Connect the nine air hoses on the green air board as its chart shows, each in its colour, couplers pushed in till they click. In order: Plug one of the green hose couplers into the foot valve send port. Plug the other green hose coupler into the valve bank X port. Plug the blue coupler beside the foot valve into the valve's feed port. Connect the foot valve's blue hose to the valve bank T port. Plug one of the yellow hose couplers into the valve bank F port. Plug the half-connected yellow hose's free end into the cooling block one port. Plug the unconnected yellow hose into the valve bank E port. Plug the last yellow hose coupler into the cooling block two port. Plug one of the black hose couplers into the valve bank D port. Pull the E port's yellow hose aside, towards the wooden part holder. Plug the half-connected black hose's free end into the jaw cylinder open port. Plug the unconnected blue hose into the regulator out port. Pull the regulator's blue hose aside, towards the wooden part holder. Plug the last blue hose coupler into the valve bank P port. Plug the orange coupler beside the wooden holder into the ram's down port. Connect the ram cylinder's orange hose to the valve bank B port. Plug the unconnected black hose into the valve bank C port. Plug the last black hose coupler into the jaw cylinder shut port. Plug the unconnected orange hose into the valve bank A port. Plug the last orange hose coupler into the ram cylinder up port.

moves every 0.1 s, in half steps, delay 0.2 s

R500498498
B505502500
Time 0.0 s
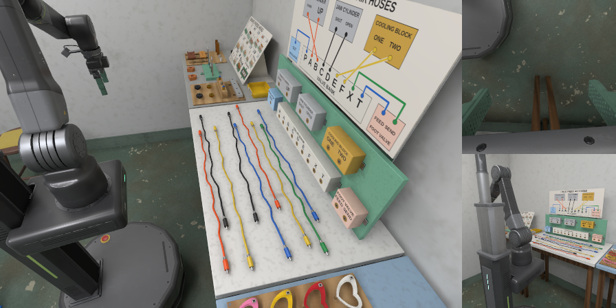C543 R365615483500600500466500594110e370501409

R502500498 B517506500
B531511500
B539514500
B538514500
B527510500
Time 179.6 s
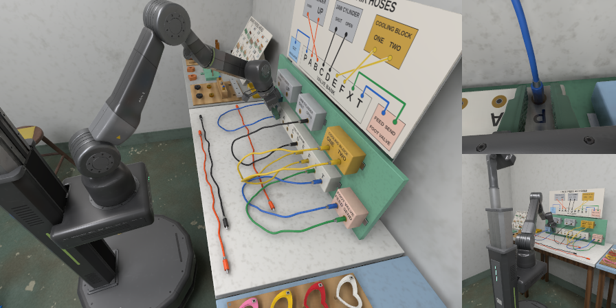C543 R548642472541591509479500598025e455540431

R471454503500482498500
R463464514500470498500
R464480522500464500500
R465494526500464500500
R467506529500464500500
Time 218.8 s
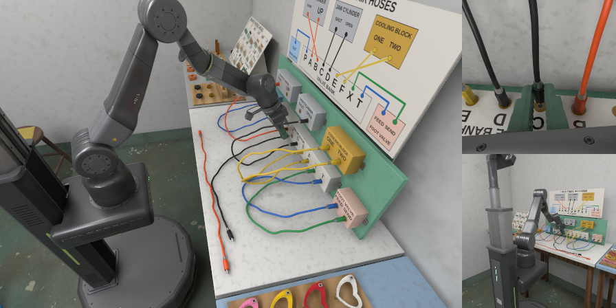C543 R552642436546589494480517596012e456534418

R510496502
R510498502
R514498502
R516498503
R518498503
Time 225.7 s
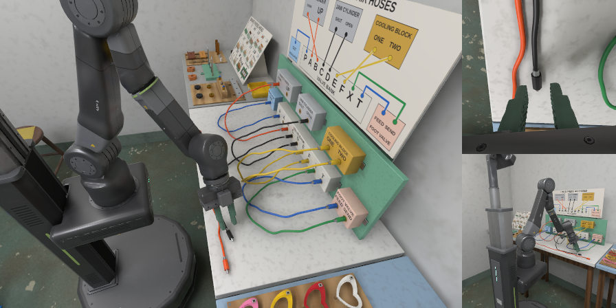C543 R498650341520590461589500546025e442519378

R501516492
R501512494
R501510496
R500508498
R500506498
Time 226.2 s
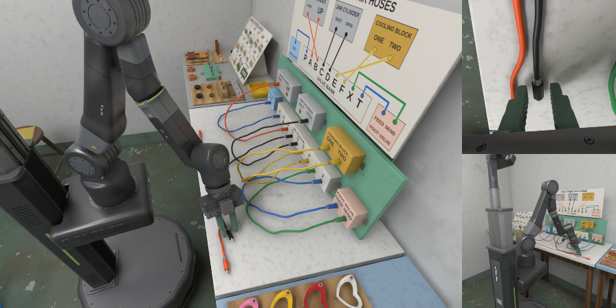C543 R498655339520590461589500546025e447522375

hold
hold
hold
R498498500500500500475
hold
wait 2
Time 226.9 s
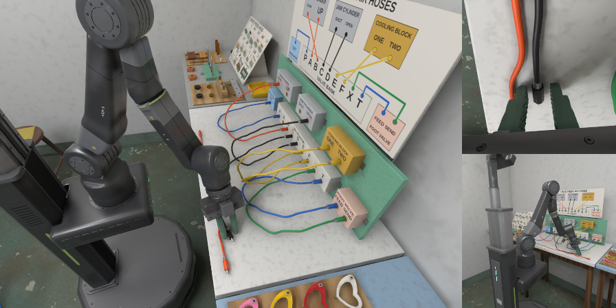C543 R499656338520590461589500546025e447523375

hold
hold
hold
hold
R506478503
R513454508498498498500
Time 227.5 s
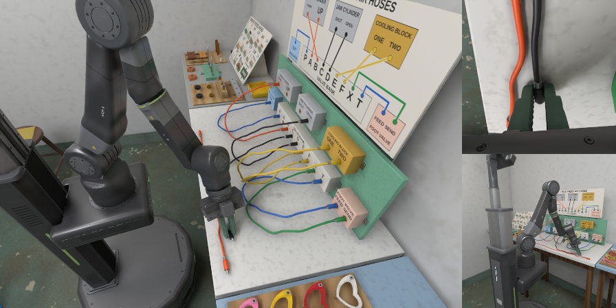C543 R499656338520590461589500546012e447523375

R525432517496496497500
R537418523494494497500
R545412530494492497500
R547412535492490497500
R548414541492488497500
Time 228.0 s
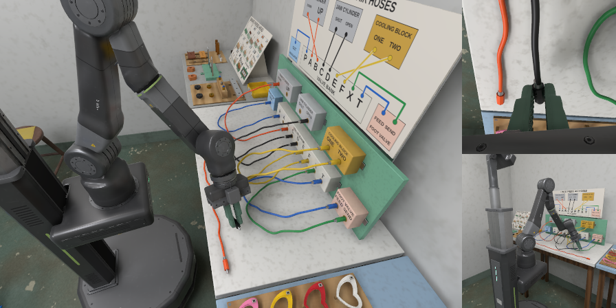C543 R505640342523588460587500549012e436517382

R547416545494486497500
R544418552496482497500
R540420560498478498500
R535426569500474500500
R532432575502470500500
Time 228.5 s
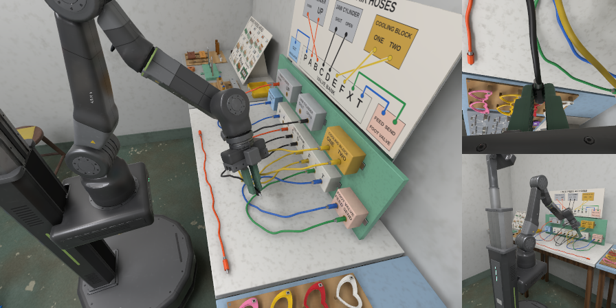C543 R518617355531586459579500561012e425513387

R526440584502468500500
R523446589502468502500
R520454595503470505500
R521460597505470505500
R521470601504472503500
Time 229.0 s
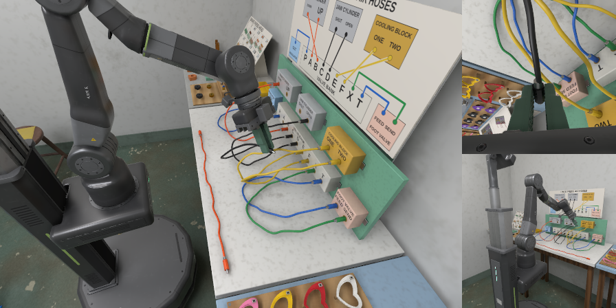C543 R526601377540586470559501581012e419512390

R522480603504474503500
R524492604503474505500
R527506602503472505500
R528520596503468505500
R527528588501466504500
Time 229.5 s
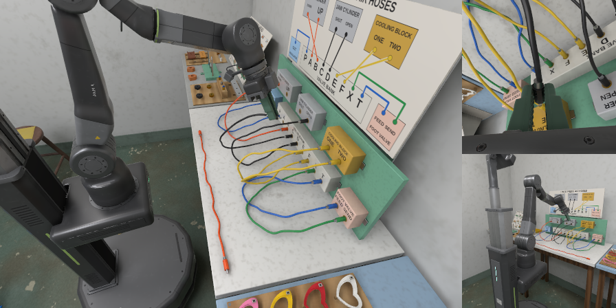C543 R532595404543589483537500593012e424513396

R524534573502464502500
R523534557502464500500
R521530540502464500500
R521528532500464500500
R524526523500466498500
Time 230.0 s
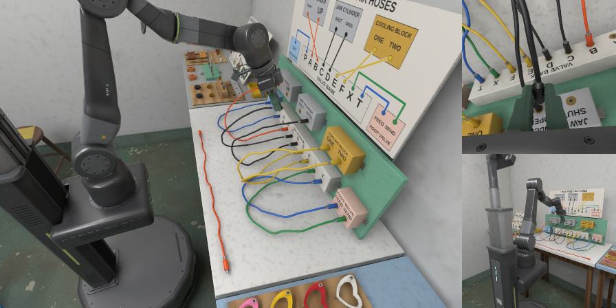C543 R539604425543590498505500600012e433517403

R531526518500472498500
R536520512502482498500
R533514510500490500500
R519504505500496500500
hold
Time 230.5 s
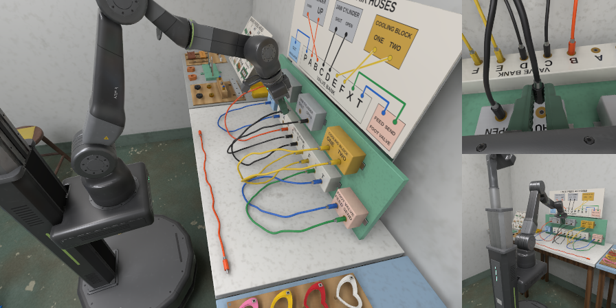C543 R548611430543590509480500598012e441521405

hold
hold
hold
hold
R498500498
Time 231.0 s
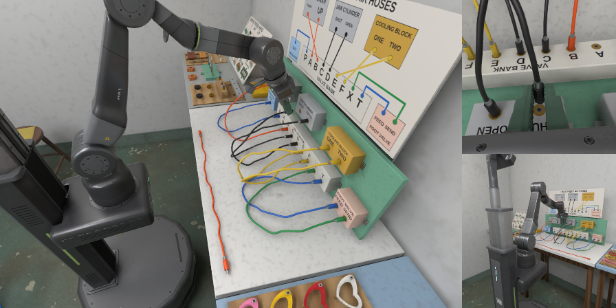C543 R550611431543590509479500598012e442522405

hold
hold
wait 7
R502498498
R508498499
R510498500
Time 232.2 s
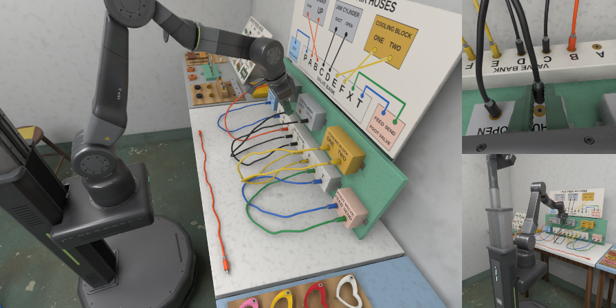C543 R550611431543590509479500598012e442522405

R510498500
R510498500
R510498500
R510498502
R508498501
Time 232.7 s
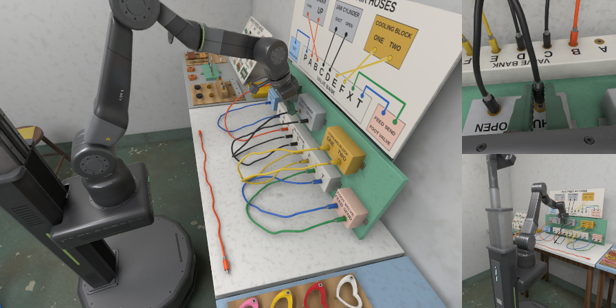C543 R553611431543590509479500598012e445523406

R508498501
R510498502
R512498502
R514498502
R516498503
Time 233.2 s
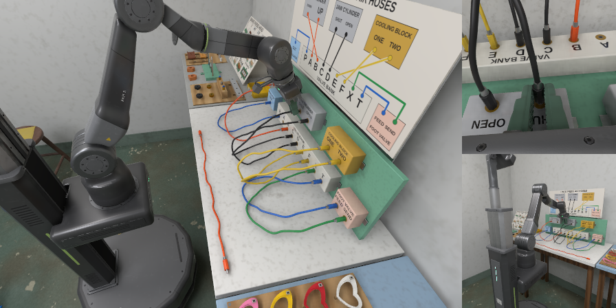C543 R555611431542590509479500598012e447525407

R520498503
R524498504
R522498504
R500500500500500500500
R502498500501500496500
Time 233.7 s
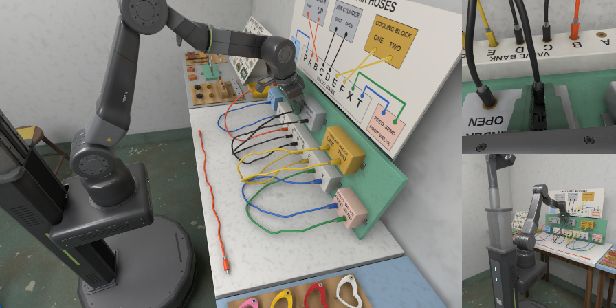C543 R557611432540591509479500598012e449526408

hold
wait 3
R498498500500500500500
hold
hold
hold
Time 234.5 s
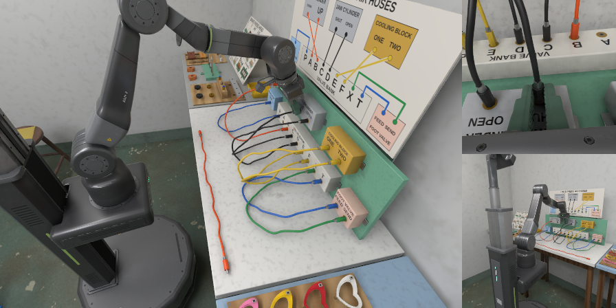C543 R557611432541591509479500598012e448525407

hold
R498498500500500500513
hold
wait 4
R494488497501498496500
R487468496501494494500
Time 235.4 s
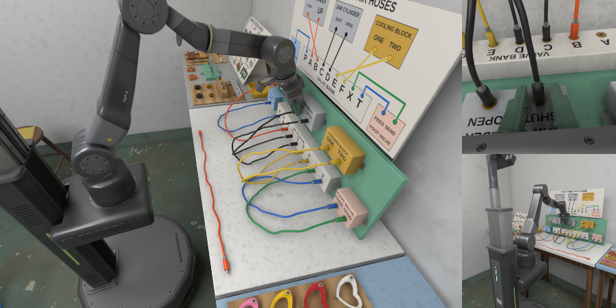C543 R557611432541591509479500598025e448525407

R468454498501486496500
R444454504500476500500
R425468511500468500500
R414486517500464500500
R409504519500464500500
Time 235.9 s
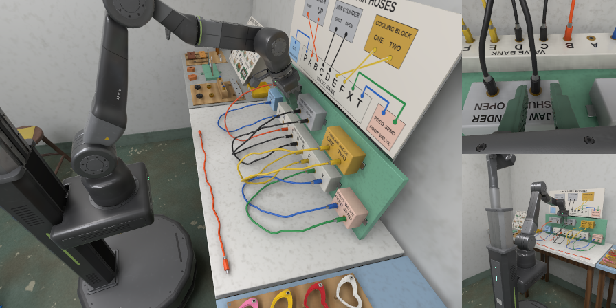C543 R548603432542590515466500594025e437519403

R409514521500464500500
R407520520500464500500
R407522518500462500500
R408522516500462502500
R410524515500464502500
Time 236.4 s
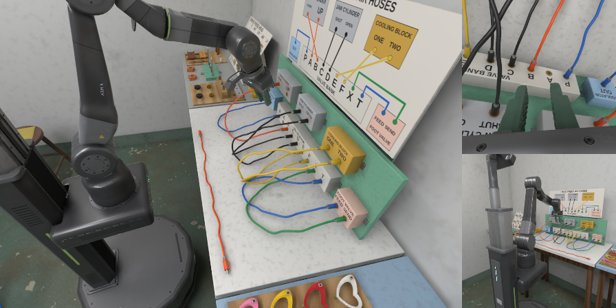C543 R524605438535589528436501577025e421513398

R410526515500464500500
R412528515500464500500
R416530514500464500500
R419534512498462500500
R423536511498462500500
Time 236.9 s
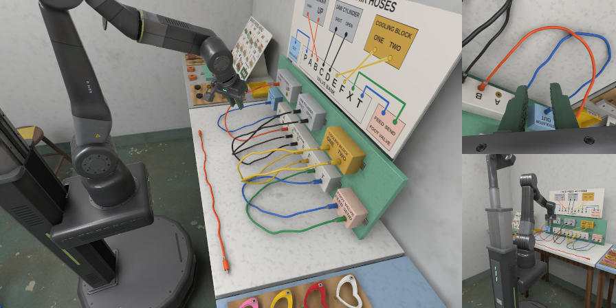C543 R500613442524590538414502551025e411510393

R427540513500464502500
R431544512500464502500
R437548513500464500500
R443552514500464500500
R446558517500464502500
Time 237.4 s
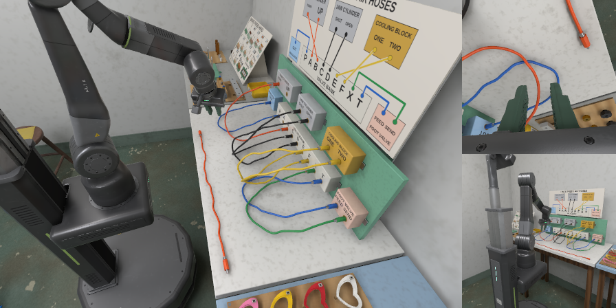C543 R480624445510590543402502519025e409510394

R454562518500464502500
R462564518500468500500
R475556518500474500500
R483546517500480500500
R492530513500488500500
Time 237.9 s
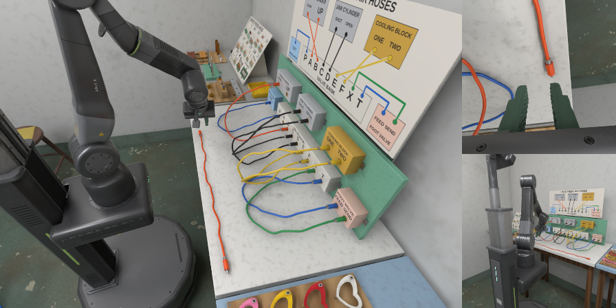C543 R468640450496590543401502487025e419513403

R497512506
hold
R498498498
hold
R497506504
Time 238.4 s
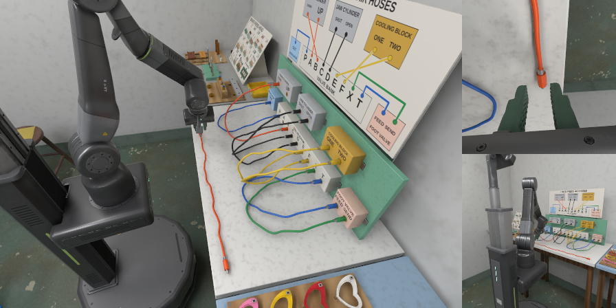C543 R466646453493590543402502480025e423515406

R494520513500500502500
R491528517499498504500
R493528517
R496524513
R496520510
R497514506
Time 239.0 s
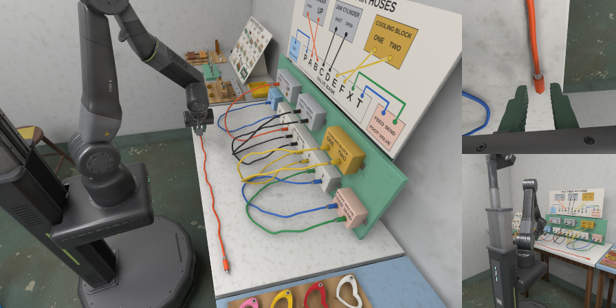C543 R465652456491590543402500479025e428518412

R497510504
R497508504
R497508504
hold
hold
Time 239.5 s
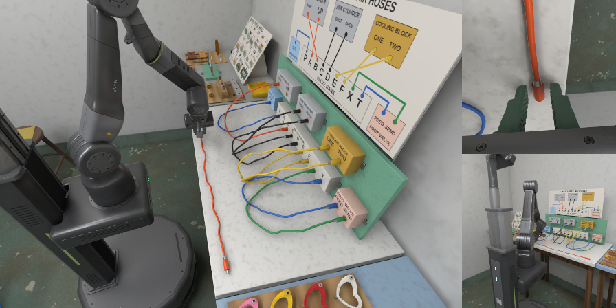C543 R464655458491590543402500479025e430519415

R500498498500500500475
hold
hold
hold
hold
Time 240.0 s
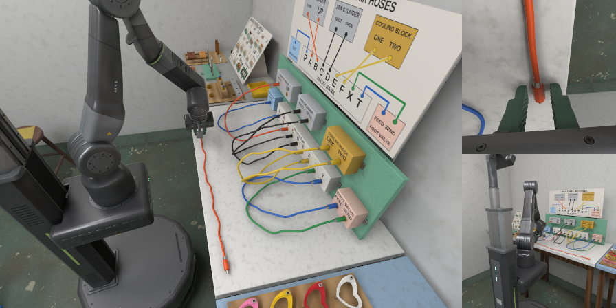C543 R464656458491590543402500479025e430519415

hold
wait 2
R505478497
R513452496498502500500
R526428492498506500500
R539416489498508500500
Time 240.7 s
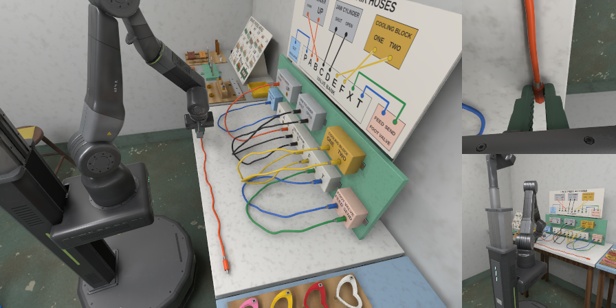C543 R465652458491590542402500479012e427517412

R549408488498512500500
R554406491498514500500
R556406496498514500500
R559406500500516500500
R559408508504518499500
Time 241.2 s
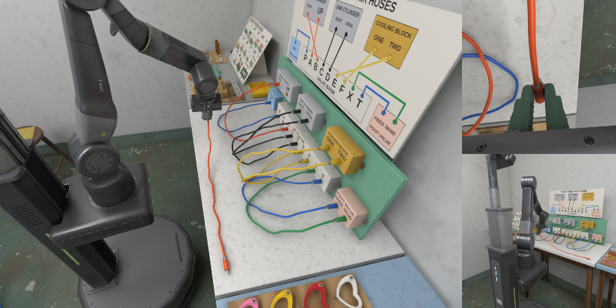C543 R477629456495591541401500489012e417512401

R561410513508520499500
R562410519510524500500
R565414526510526500500
R569420533511530498500
R574428539511532498500
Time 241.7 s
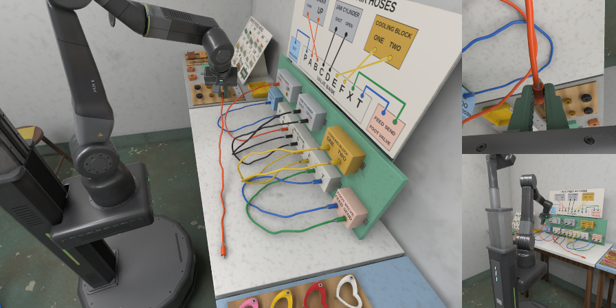C543 R494604459504589546400500509012e415512398

R578440542509534497500
R580454541507538497500
R579474536502538498500
R574494527500538500500
R571520514498538502500
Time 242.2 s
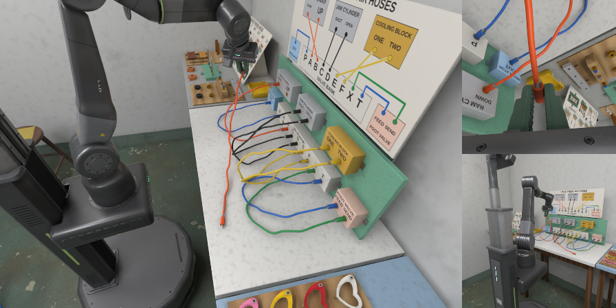C543 R515588470521585548408500540012e423514404

R565540499496536501500
R556566481493536503500
R546584468493536503500
R534596459495534503500
R524598455495532505500
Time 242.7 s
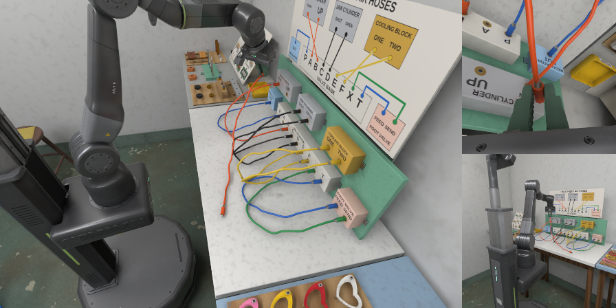C543 R533599470533588535427500569012e435520412

R514596458497534504500
R506592465497536504500
R501586472498538502500
R502580478498538500500
R507570485500534500500
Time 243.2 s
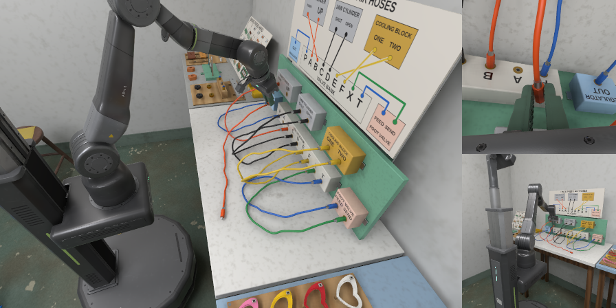C543 R538625460538590521453499588012e443526417

R514558492500530500500
R523542498500520500500
R528528503500512500500
R518512501
R506502499
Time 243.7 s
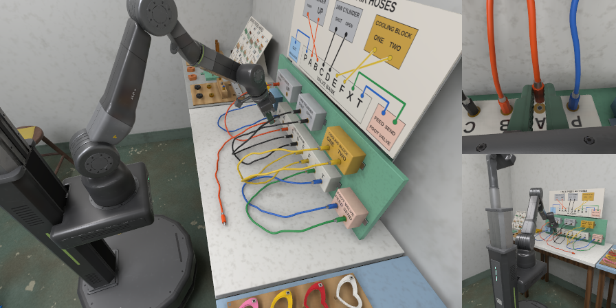C543 R543641458542590510478500597012e451533424

hold
hold
hold
hold
hold
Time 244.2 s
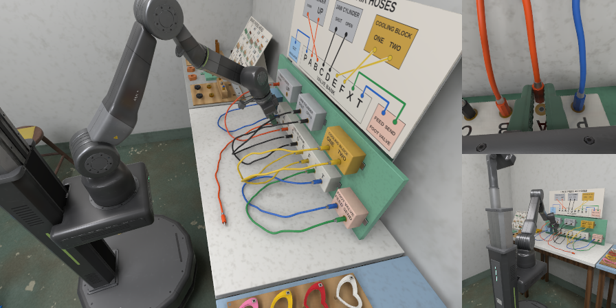C543 R544642458542590509479500598012e452534424

R502498500
R508498501
R510498502
R510498500
R510496500500500498500
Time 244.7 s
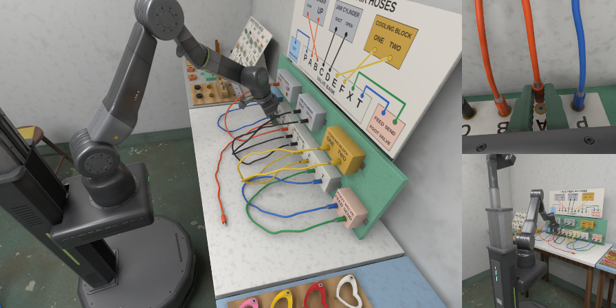C543 R546642459542590509479500598012e453535424

R510498502
R510498502
R510500500
R510498502
R512498502
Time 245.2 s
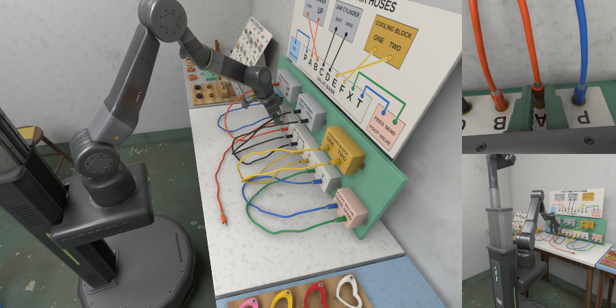C543 R549642459543590509479500598012e455536425

R516498503
R518498503
R520498503
R524498504
R522498504
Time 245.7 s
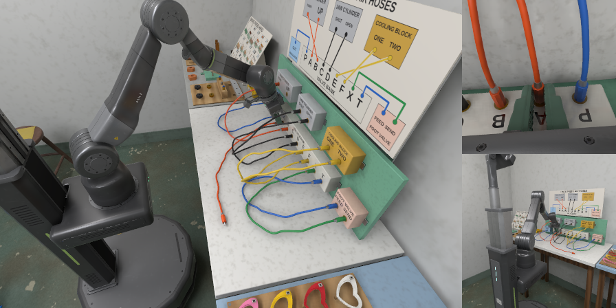C543 R550642460541591509479500598012e456538425

R526496505
R500500500500500498500
R498500498501500496500
hold
R498500498
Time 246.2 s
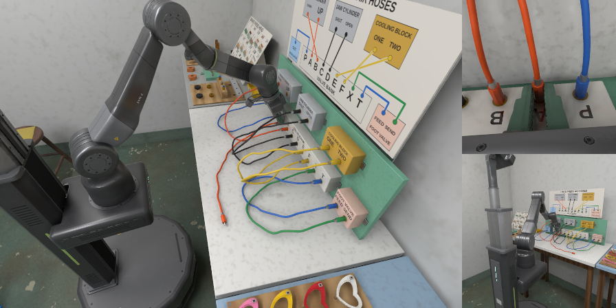C543 R551642460541591508479500598012e456537425

hold
hold
R500498498502500498513
hold
hold
hold
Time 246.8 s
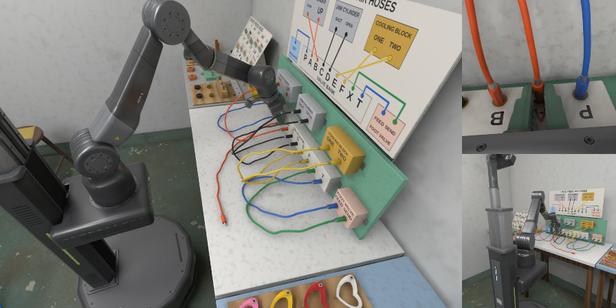C543 R551642460542590510479500598024e456537425

R494490497500502498500
R487472496500504498500
R481446491500510500500
R478422478500520500500
R476410465500530500500
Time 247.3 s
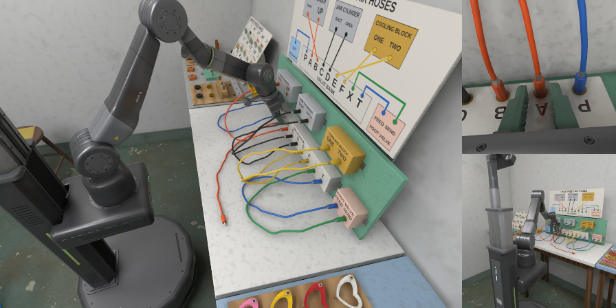C543 R549636459543590508483500598025e452534423

R473406455500534500500
R475408447500536500500
R472414440500538500500
R469420434500538500500
R462430426500536500500
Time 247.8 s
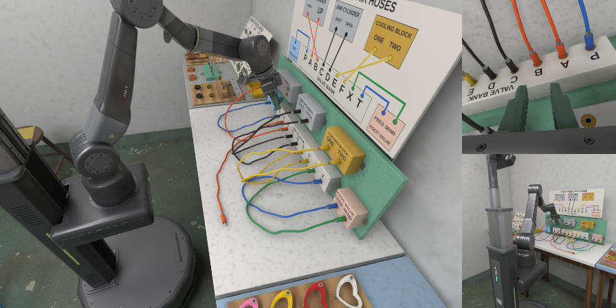C543 R542612446544590495514499599025e440523415

R453440421500536500500
R444456417500536502500
R438472414500534502500
R434488413500530500500
R430502415500528500500
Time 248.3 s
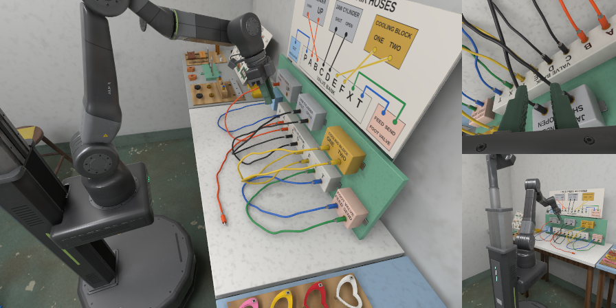C543 R529598425539590481546499589025e426515403

R428514414500526500500
R432522415500524500500
R433532417500524502500
R437540418500526502500
R443546421500526500500
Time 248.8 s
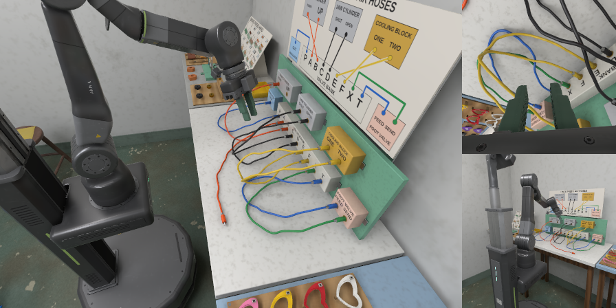C543 R511603402534590473566498576025e413511393

R447552420500526500500
R453558421500528502500
R459562422500528502500
R465568423498528500500
R471572424498530500500
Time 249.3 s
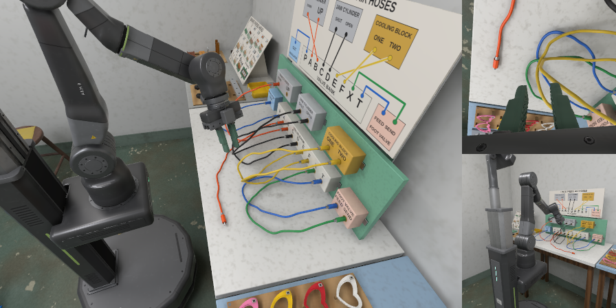C543 R498618381525590466582498557025e410510389

R479574425500530500500
R484576430500530500500
R488572439500528500500
R493564450500524500500
R498550465500516500500
